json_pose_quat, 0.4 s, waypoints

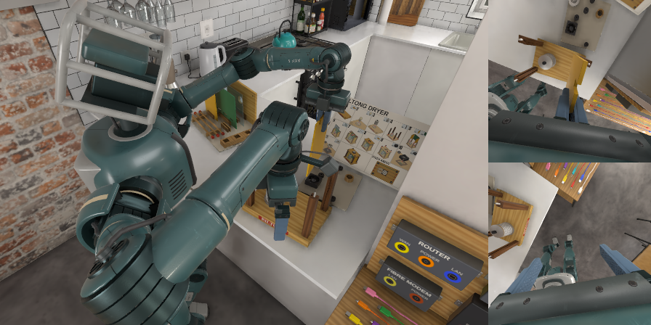R 357 -207 439, 0 0 -100, 0 -100 0, 110. L 538 132 413, 0 0 -100, 84 -55 0, 4. Base. Camera 280 -595 899, 3 76 -65, 100 -4 0
{"right": {"position": [0.357, -0.207, 0.439], "rotation": [0.000, 1.000, 0.000, 0.000], "gripper": 0.110}, "left": {"position": [0.538, 0.132, 0.413], "rotation": [0.002, 0.880, 0.476, -0.001], "gripper": 0.004}, "base": [0.000, 0.000, 0.000]}

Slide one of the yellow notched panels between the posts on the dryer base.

{"left": {"position": [0.565, 0.078, 0.392], "rotation": [0.000, 0.902, 0.432, -0.002], "gripper": 0.000}}
